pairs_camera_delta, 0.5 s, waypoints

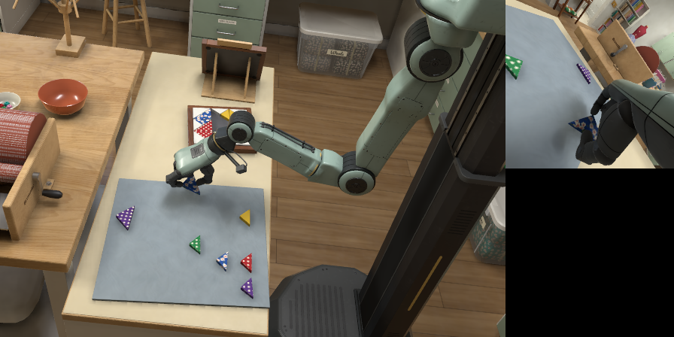R -186 47 1549, -18 57 80, -96 9 -28, 22, tips 22 27 129, 22 84 131, 8 53 80, -13 50 72. Base. Camera 1169, 13 -72 -68

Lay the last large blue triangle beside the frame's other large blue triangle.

position x=+23 y=-92 z=+102 rotation rx=+1.4 ry=-7.6 rz=-7.5 grip=-15 thumb thumb_x=+0 thumb_y=+2 thumb_z=-1 index index_x=+0 index_y=-4 index_z=-1 middle middle_x=+0 middle_y=+0 middle_z=+0 ring ring_x=+0 ring_y=-1 ring_z=+1 | base forward=+0 left=+0 turn_left=+0.0
